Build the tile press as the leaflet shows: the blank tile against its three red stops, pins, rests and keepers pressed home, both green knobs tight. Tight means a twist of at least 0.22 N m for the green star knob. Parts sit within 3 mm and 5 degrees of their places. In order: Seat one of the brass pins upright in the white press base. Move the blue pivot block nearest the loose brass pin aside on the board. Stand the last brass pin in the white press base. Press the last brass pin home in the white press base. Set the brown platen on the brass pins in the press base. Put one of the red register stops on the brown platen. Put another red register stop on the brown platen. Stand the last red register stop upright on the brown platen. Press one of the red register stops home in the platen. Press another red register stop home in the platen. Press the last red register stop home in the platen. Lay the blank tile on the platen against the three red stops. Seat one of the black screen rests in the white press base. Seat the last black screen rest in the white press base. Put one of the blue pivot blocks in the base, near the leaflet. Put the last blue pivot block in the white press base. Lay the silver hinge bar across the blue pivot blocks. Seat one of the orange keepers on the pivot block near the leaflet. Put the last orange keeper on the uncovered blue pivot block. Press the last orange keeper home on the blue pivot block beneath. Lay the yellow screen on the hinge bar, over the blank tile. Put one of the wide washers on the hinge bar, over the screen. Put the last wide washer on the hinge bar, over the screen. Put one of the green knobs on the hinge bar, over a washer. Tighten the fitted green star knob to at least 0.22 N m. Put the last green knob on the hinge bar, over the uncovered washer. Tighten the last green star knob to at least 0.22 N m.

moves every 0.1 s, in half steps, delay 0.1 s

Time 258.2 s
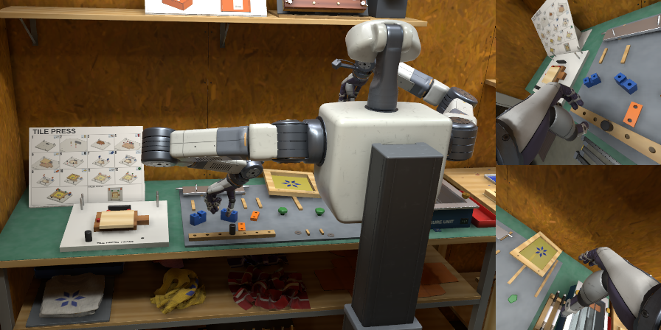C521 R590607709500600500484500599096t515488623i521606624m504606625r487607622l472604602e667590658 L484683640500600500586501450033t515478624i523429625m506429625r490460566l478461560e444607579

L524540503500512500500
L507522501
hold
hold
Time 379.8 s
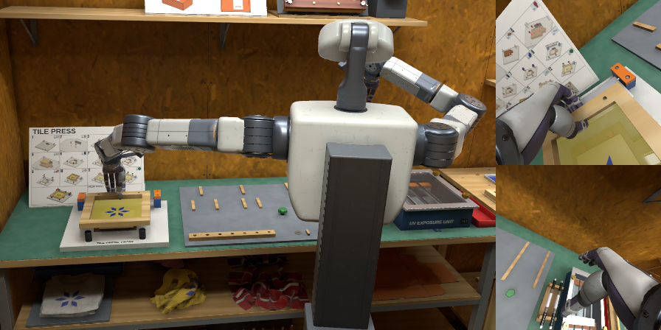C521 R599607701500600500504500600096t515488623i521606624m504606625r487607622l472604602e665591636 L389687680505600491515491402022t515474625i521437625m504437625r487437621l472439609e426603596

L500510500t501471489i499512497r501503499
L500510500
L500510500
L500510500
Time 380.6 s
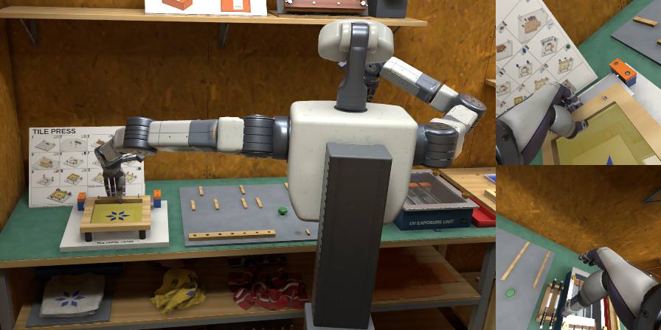C521 R599607701500600500504500600096t515488623i521606624m504606625r487607622l472604602e665591636 L389691680505600491515491402022t515474625i521436625m504437625r488437621l472439609e427606598

hold
hold
L500498500
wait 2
Lt501474491i499510497m500508497r500502499
Lt500489498i500504499m500503499r500501500
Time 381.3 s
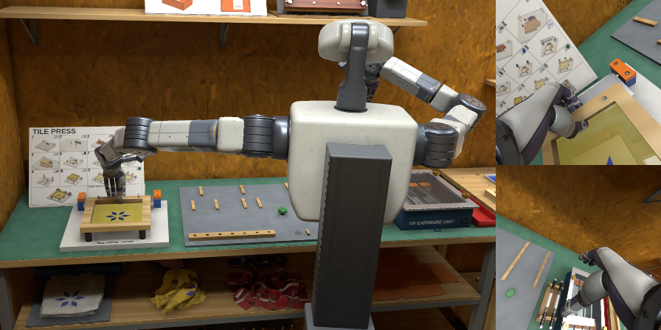C521 R599607701500600500504500600096t515488623i521606624m504606625r487607622l472604602e665591636 L389691680505600491515491402022t515474625i521436625m504437625r488437621l472439609e427606598

L500496500t500501500i500499500m500499500r500499500l500499500
Lt500503500i500497500m500497500r500497500l500497500
L500496500t500504499i500495500m500495500r500495500l500495500
Lt500507499i500491500m500491500r500491500l500489500
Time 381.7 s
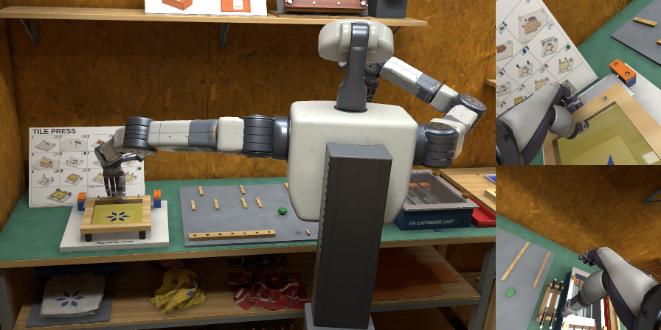C521 R599607701500600500504500600096t515488623i521606624m504606625r487607622l472604602e665591636 L389691680505599491515490402027t515477625i521434625m504434625r488435621l472437609e427605598

L500498500t500504499i500493500m500493500l500489500
Lt500501500i500496500l500491500
hold
Lm500500501
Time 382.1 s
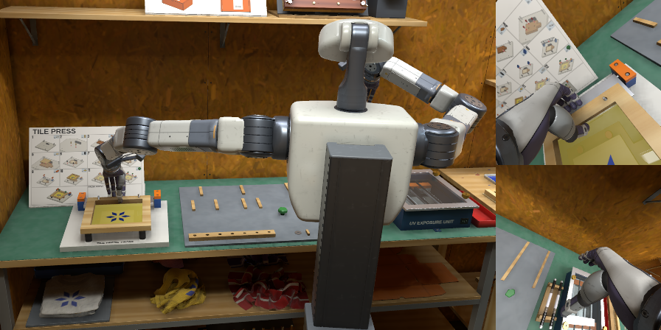C521 R599607701500600500504500600096t515488623i521606624m504606625r487607622l472604602e665591636 L389690680505599491515490402039t515481624i521427625m504427625r488427621l472425610e427605598

hold
L500494500
L500484500e497486495
L502474499502502499500e494480489
L506472499503506501500
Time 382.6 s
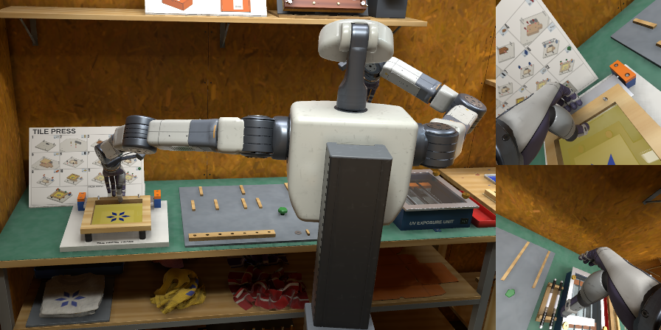C521 R599607701500600500504500600096t515488623i521606624m504606625r487607622l472604602e665591636 L390689680505599491515490402038t515480624i521427625m504427626r488427621l472424610e427604598

L510476497504510503500
L510484497504510503500
L508490498503508501500
L504496500
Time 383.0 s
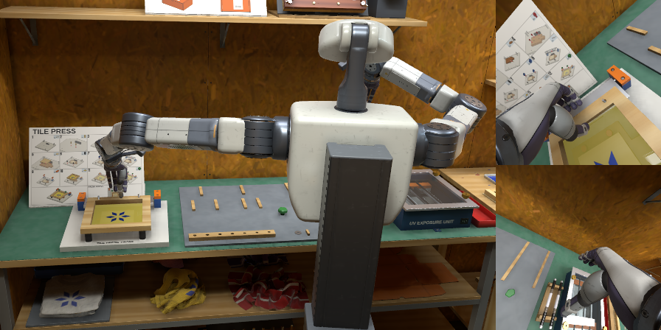C521 R599607701500600500504500600096t515488623i521606624m504606625r487607622l472604602e665591636 L391684680503600493509493401038t515480624i521427625m504427626r488427621l472424610e425601594

hold
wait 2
Li500498500m500501499
Lt500507502i499490502m500509495r500505498l501501500
Lt500519501i497479501m501525477r500519487l503515496
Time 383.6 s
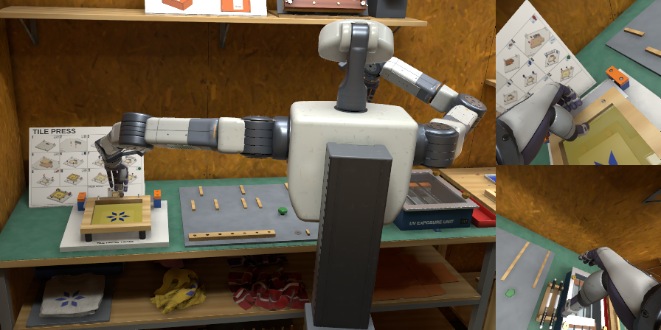C521 R599607701500600500504500600096t515488623i521606624m504606625r487607622l472604602e665591636 L391684680504600493508493401038t515480624i521426625m504427625r488427621l472424610e425601594

Lt500527499i495473498m502526462r501530468l506533481
Lt500525497i495478496m501518459r502526454l506534462
Li498488497m500505476r502514463l506519457
Li499496499m501502490l502505473
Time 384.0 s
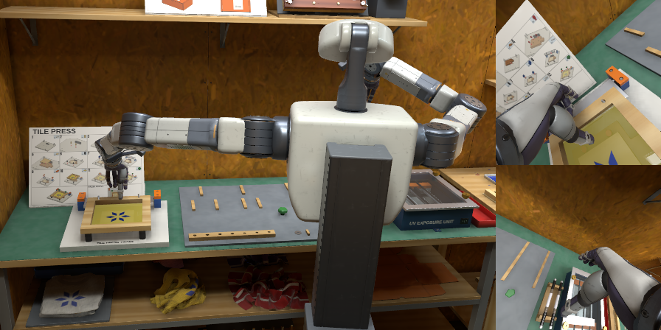C521 R599607701500600500504500600096t515488623i521606624m504606625r487607622l472604602e665591636 L391684680504600493508493401063t515506625i516399625m505455588r489457589l478456590e425601594

Lm500500494r500500496l499499488
Lr500500498l500500496
Lm500500497r500500498l500499497
Ll500500498
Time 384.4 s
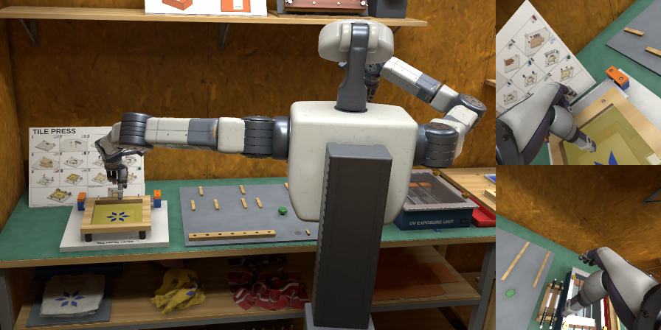C521 R599607701500600500504500600096t515488623i521606624m504606625r487607622l472604602e665591636 L391684680504600493508493401072t515513623i515395624m506456575r490460570l479461562e425601594

Lr500500498
L512500498t500488502i500516501r500499497
L537498494i500517500
L566498488503502501500t500487501i500514496
L593498483503504501500t500491497i500513483
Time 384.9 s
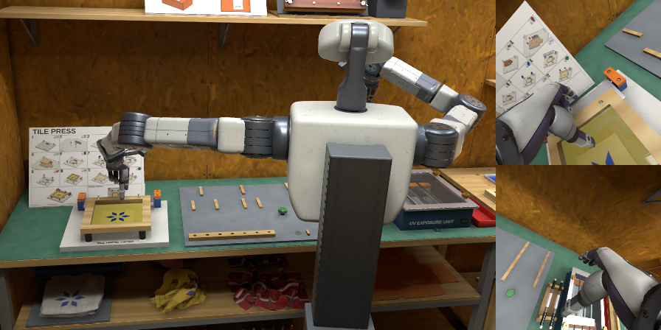C521 R599607701500600500504500600096t515488623i521606624m504606625r487607622l472604602e665591636 L394684679504600493508493401056t515504625i515408625m506456574r490460566l479461560e425600592

L609500479t500491491i501511484
L616500480500504500500t500488484i501510488
L617502481500504500500t501490485i501503497
L619504480502504499500t501488490i500505500
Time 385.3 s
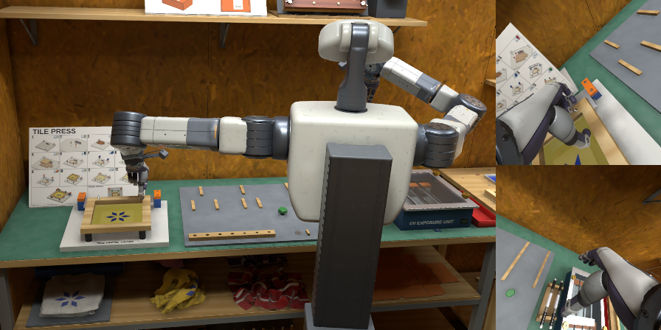C521 R599607700500600500504500600096t515488623i521606624m504606625r487607622l472604602e665591636 L413684676503600494506494400035t515490617i516423608m506456574r490460566l479461560e422597582

L619504480502504499500t499498499i500503499l500500499
L618506479t500495500i501508498m500500498r500500498l500500498
L619506480500504500500t501496499i500501500m501500500r500500501l501500500
L615506482t501494497i501504499m500500499r500500499l501500499
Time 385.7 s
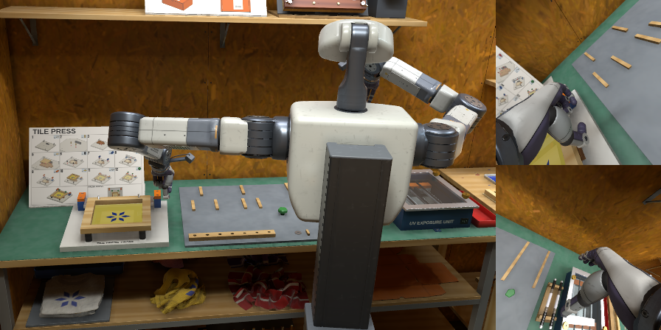C521 R599607701500600500504500600096t515488623i521606624m504606625r487607622l472604602e665591636 L436685672502600495503495400024t515482609i517429607m506456574r490460565l478461559e422596579

L617506481502504499500t500502498i499498501m500500501r500500501l500500501
L617508481503504501500t500501499i500501500
L618510479503504501500t500501500i499498501l500500501e504508538
L617508481500504500500
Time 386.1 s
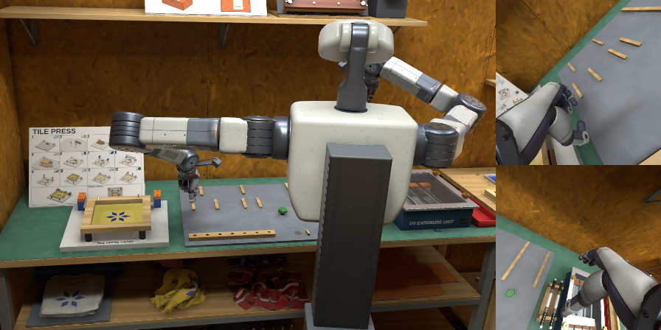C521 R599607701500600500504500600096t515488623i521606624m504606625r487607622l472604602e665591636 L459686668502600496500496400021t516479606i517430607m506457574r490460566l479461559e422598582

L615508482500504500500t500499500i500498500
L617510481500504500500
L616512480502504499500
L617512481502504499500e529528577
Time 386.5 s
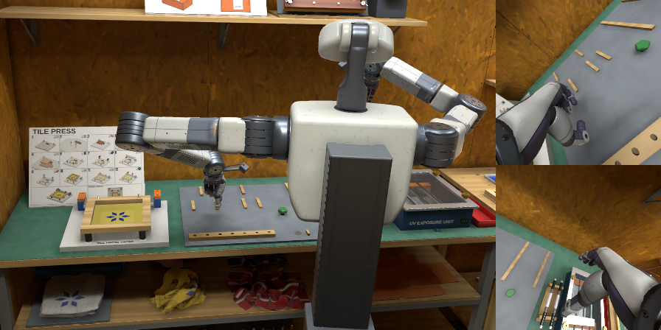C521 R599607701500600500504500600096t515488623i521606624m504606625r487607622l472604602e665591636 L481688664501600497498497400020t516478606i517429607m506457574r490460566l479461560e425601592

L616514480
L617514481501504502500
L614516480501504502500
L615516482503504501500e564548586
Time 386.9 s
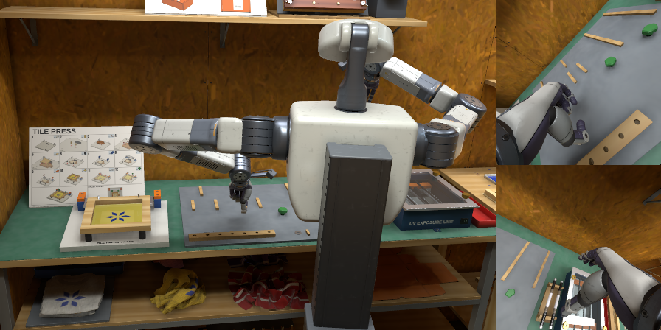C521 R599607701500600500504500600096t515488623i521606624m504606625r487607622l472604602e665591636 L504690660501600497495498400020t516478606i517428607m506456574r490460566l479461560e432607607

L614518480502504499500e576550584
L616522480500504500500e586554581
L614526480500504500500e589558570
L610528481501504502500e594558561
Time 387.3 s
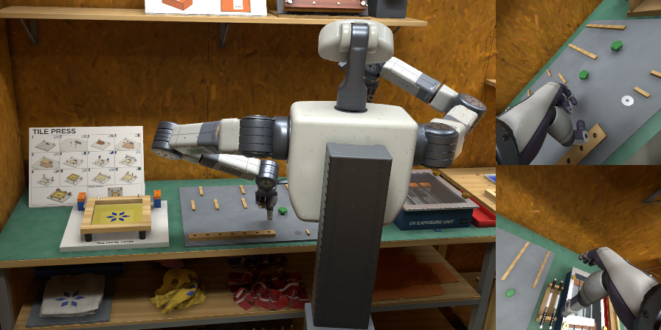C521 R599607701500600500504500600096t515488623i521606624m504606625r487607622l472604602e665591636 L526694657501600499493499400020t516478606i517428607m506456574r490460566l479461560e445617624

L595528484503504501500e586550547
L572524487e570538533
L544516493e542522519
L520508496e520512508
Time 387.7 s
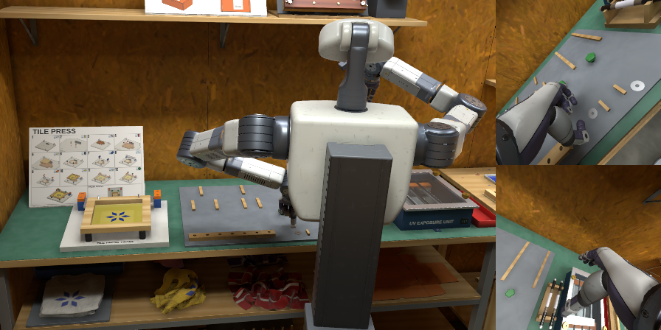C521 R599607701500600500504500600096t515488623i521606624m504606625r487607622l472604602e665590636 L545699654500600500491500400020t516478606i517428607m506456574r490460566l479461560e462627633

hold
hold
hold
hold
